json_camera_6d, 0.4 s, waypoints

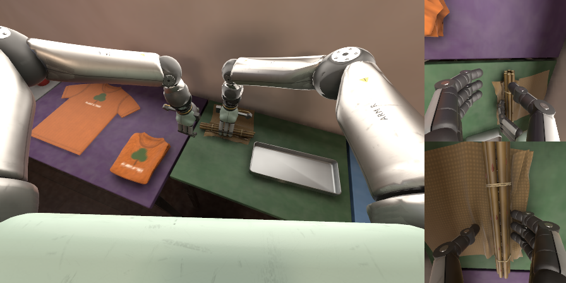R 72 -68 785, -1 52 85, -23 83 -51, 56, tips 0 -38 145, 23 36 147, 0 36 147, -23 36 147. L -84 -72 711, 9 31 95, 37 -89 26, 46, tips 0 33 145, 23 -31 146, 0 -31 147, -23 -31 147. Base. Camera 658, 0 -53 -85
{"right": {"position": [0.072, -0.068, 0.785], "rotation": [0.974, 0.196, -0.113, -0.226, 0.830, -0.510], "gripper": 0.056, "thumb": [0.000, -0.038, 0.145], "index": [0.023, 0.036, 0.147], "middle": [0.000, 0.036, 0.147], "ring": [-0.023, 0.036, 0.147]}, "left": {"position": [-0.084, -0.072, 0.711], "rotation": [-0.922, -0.330, 0.201, 0.375, -0.891, 0.257], "gripper": 0.046, "thumb": [0.000, 0.033, 0.145], "index": [0.023, -0.031, 0.146], "middle": [0.000, -0.031, 0.147], "ring": [-0.023, -0.031, 0.147]}, "base": [0.000, 0.000, 0.000]}

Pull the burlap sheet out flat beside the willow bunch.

{"right": {"position": [0.071, -0.066, 0.784], "rotation": [0.974, 0.196, -0.113, -0.226, 0.830, -0.509], "gripper": 0.046, "thumb": [0.000, -0.032, 0.145], "index": [0.023, 0.030, 0.147], "middle": [0.000, 0.030, 0.147], "ring": [-0.023, 0.030, 0.147]}, "left": {"position": [-0.084, -0.071, 0.711], "rotation": [-0.922, -0.330, 0.201, 0.375, -0.891, 0.256], "gripper": 0.046, "thumb": [0.000, 0.032, 0.145], "index": [0.023, -0.031, 0.146], "middle": [0.000, -0.031, 0.147], "ring": [-0.023, -0.031, 0.147]}, "base": [0.000, 0.000, 0.000]}
